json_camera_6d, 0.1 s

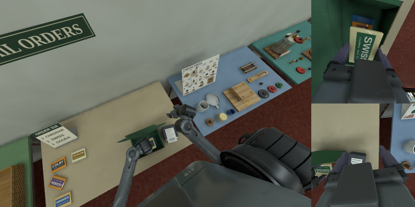R 133 58 756, -17 6 98, 85 -50 18, 94. L -62 324 803, -1 36 93, 37 87 -33, 80. Base. Head -32 69. Camera 993, 0 -36 -93
{"right": {"position": [0.133, 0.058, 0.756], "rotation": [-0.503, -0.863, -0.032, 0.847, -0.500, 0.181], "gripper": 0.094}, "left": {"position": [-0.062, 0.324, 0.803], "rotation": [0.928, -0.345, 0.143, 0.373, 0.866, -0.334], "gripper": 0.080}, "base": [0.000, 0.000, 0.000], "head": [-0.561, 1.200]}

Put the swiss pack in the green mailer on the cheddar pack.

{"right": {"position": [0.133, 0.058, 0.756], "rotation": [-0.503, -0.863, -0.032, 0.847, -0.500, 0.181], "gripper": 0.094}, "left": {"position": [-0.063, 0.326, 0.816], "rotation": [0.928, -0.348, 0.135, 0.373, 0.864, -0.337], "gripper": 0.077}, "base": [0.000, 0.000, 0.000], "head": [-0.561, 1.200]}
